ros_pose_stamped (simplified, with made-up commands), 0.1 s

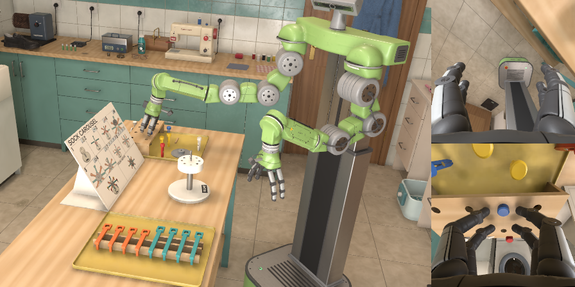R 597 -542 951, 20 -17 -96, 63 77 0, 44, tips 18 -30 146, 18 30 146, -18 24 146, -18 -24 146. L 443 173 988, 0 0 -100, 0 -100 0, 126, tips 18 74 147, 18 -74 147, -18 -74 147, -18 74 147. Base. Camera 1368 1246 1809, -49 -76 -43, -85 52 7
right_pose: {position: {x: 0.5972, y: -0.5424, z: 0.9511}, orientation: {x: 0.333, y: 0.933, z: -0.046, w: 0.125}}
right_gripper: {position: 0.0437}
right_thumb: {thumb_x: 0.0184, thumb_y: -0.0301, thumb_z: 0.1462}
right_index: {index_x: 0.0184, index_y: 0.0296, index_z: 0.1463}
right_middle: {middle_x: -0.0184, middle_y: 0.0238, middle_z: 0.1461}
right_ring: {ring_x: -0.0184, ring_y: -0.0237, ring_z: 0.1462}
left_pose: {position: {x: 0.4429, y: 0.1730, z: 0.9880}, orientation: {x: -1.000, y: 0.000, z: 0.000, w: 0.001}}
left_gripper: {position: 0.1261}
left_thumb: {thumb_x: 0.0184, thumb_y: 0.0740, thumb_z: 0.1466}
left_index: {index_x: 0.0184, index_y: -0.0741, index_z: 0.1465}
left_middle: {middle_x: -0.0184, middle_y: -0.0741, middle_z: 0.1465}
left_ring: {ring_x: -0.0184, ring_y: 0.0741, ring_z: 0.1465}
base: {forward: 0.0000, left: 0.0000, turn_left: 0.000}

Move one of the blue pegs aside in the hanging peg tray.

right_pose: {position: {x: 0.5935, y: -0.5438, z: 0.9657}, orientation: {x: 0.304, y: 0.944, z: -0.046, w: 0.121}}
right_gripper: {position: 0.0093}
right_thumb: {thumb_x: 0.0184, thumb_y: -0.0111, thumb_z: 0.1402}
right_index: {index_x: 0.0184, index_y: 0.0026, index_z: 0.1373}
right_middle: {middle_x: -0.0184, middle_y: -0.0012, middle_z: 0.1361}
right_ring: {ring_x: -0.0184, ring_y: 0.0013, ring_z: 0.1362}
left_pose: {position: {x: 0.4430, y: 0.1729, z: 0.9880}, orientation: {x: -1.000, y: 0.000, z: 0.000, w: 0.000}}
